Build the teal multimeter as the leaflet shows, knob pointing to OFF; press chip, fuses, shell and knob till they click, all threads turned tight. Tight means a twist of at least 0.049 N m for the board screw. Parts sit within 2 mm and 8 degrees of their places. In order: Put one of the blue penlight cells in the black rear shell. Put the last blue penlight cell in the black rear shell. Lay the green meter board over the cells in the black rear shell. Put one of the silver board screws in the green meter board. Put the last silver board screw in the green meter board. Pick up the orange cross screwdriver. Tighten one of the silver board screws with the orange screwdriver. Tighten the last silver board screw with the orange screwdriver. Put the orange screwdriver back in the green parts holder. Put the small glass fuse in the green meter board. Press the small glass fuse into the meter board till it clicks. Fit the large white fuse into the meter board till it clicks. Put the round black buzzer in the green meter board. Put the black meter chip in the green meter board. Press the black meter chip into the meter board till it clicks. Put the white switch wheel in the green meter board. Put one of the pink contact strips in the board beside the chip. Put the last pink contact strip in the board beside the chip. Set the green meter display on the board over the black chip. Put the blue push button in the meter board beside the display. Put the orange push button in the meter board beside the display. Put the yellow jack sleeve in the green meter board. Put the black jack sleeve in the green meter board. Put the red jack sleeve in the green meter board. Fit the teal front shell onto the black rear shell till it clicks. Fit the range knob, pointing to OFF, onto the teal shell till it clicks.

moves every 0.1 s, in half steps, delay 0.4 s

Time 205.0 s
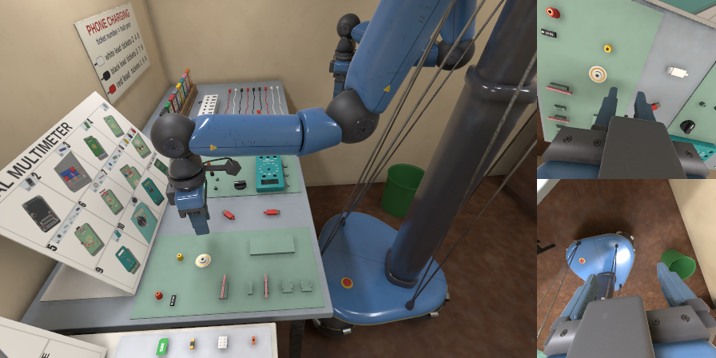C541 R561608490500600500536500593094e629560448 L455616337500600501486499599030e533561357

L485536446498504501500
L489526470
L493514487
L499504496
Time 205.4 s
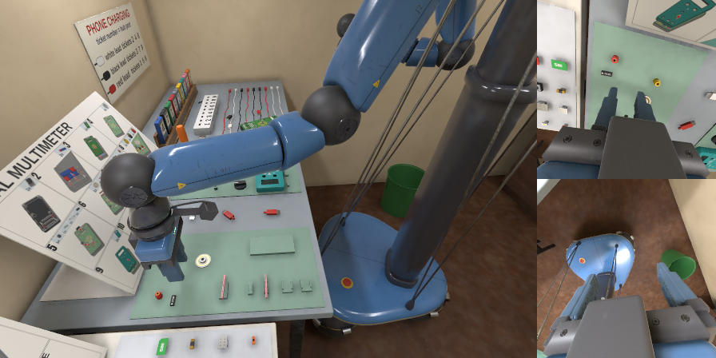C541 R561608490500600500536500593094e629560448 L447620311501600501492499600030e518551343

hold
hold
L500502500
L500506500
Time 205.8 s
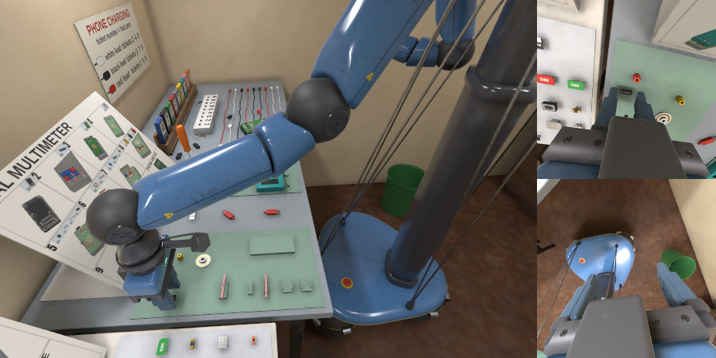C541 R561608490500600501536499593094e629560448 L445625304500600501493499600030e515548340

L500512500
L502514499
L502512499
L500508500
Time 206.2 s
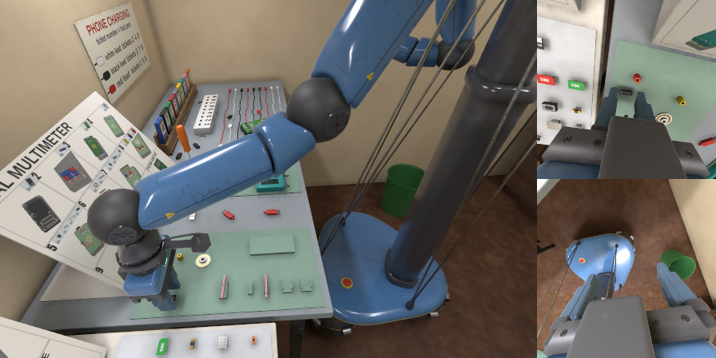C541 R561608490500600501536499593094e629560449 L446626304500600500493500600030e515548340

hold
hold
L500500500498500501486
hold
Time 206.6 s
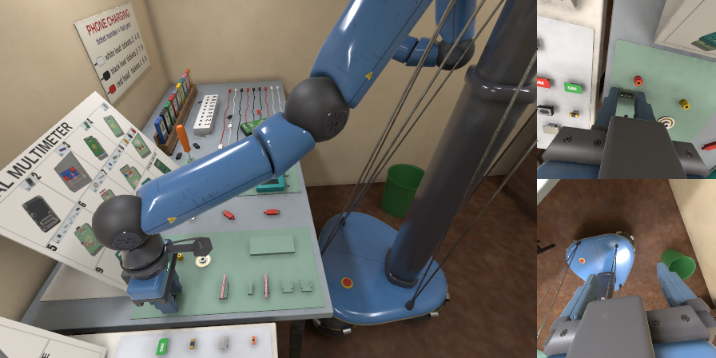C541 R561608490500600501536499593094e629560449 L446628304500600500493500600030e514548339

hold
hold
hold
hold
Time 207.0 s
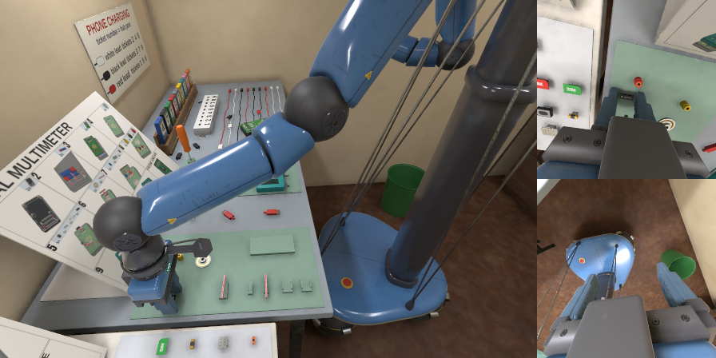C541 R561608490500600501536499593094e629560449 L446629304500600500493500600030e514548340

L500498500502500499496
hold
L500500500500500500500
L500500500
hold
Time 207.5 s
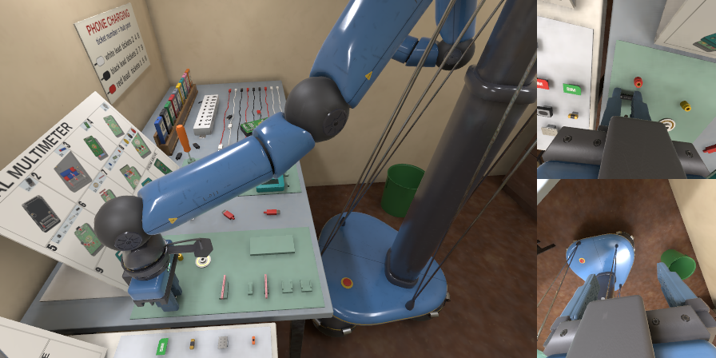C541 R561608490500600501536499593094e629560449 L446629304500600500493500600019e514548340

L500496500
L501486504
L502474512
L507456532500498500500
L510442554500496500500
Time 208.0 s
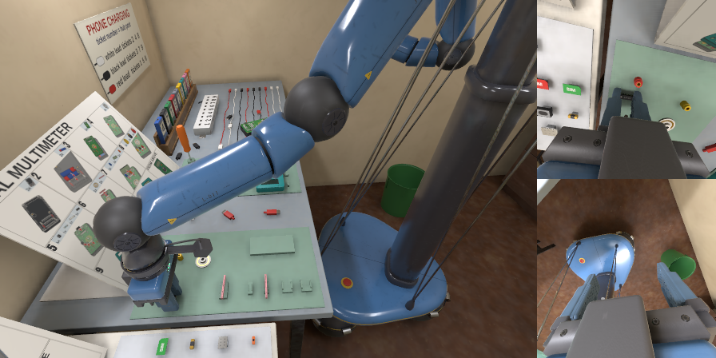C541 R561608490500600501536499593094e629560449 L446629304500600500493500600019e514548339

L514454584500494500500
L519474608500494500500
L522490624501492497500
L522498630501490497500
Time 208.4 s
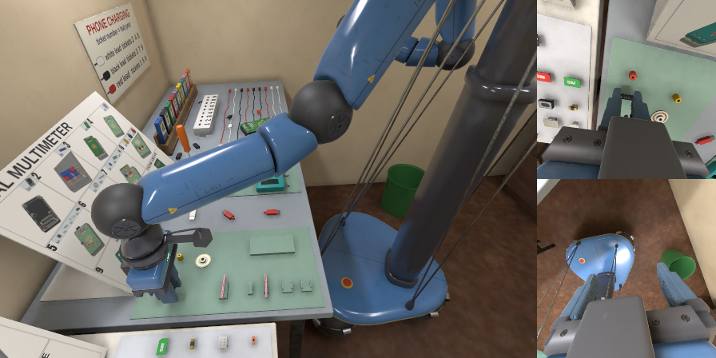C541 R561608490500600501536499593094e629560449 L447621309500600500492500600019e519553345

L523502632502492499500
L523502632502492499500
L523500632502492499500
L523500632502492499500
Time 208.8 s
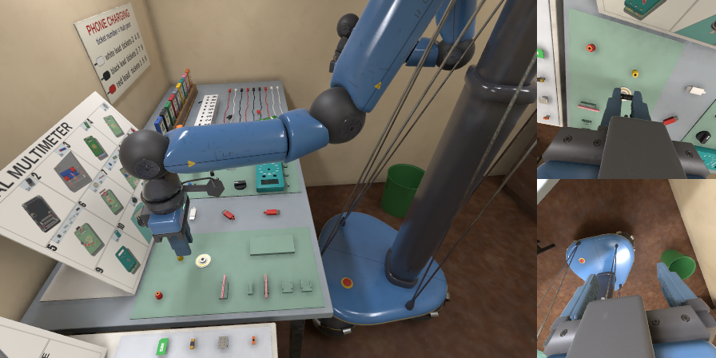C541 R561608490500600501536499593094e629560449 L450616330500600499487501599019e527558353

L523502634502490499500
L521500634500490500500
L523500632500492500500
L523500632503492501500
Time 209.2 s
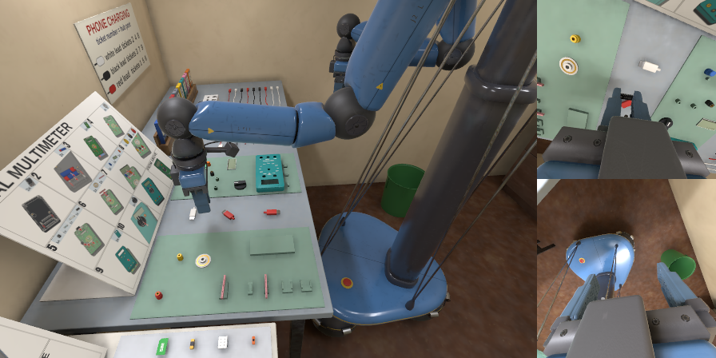C541 R561608490500600501536499593094e629560449 L455616358500600499481501598019e534562363

L521502633503490501500
L521502634502490499500
L523500632502492499500
L523500632502492499500
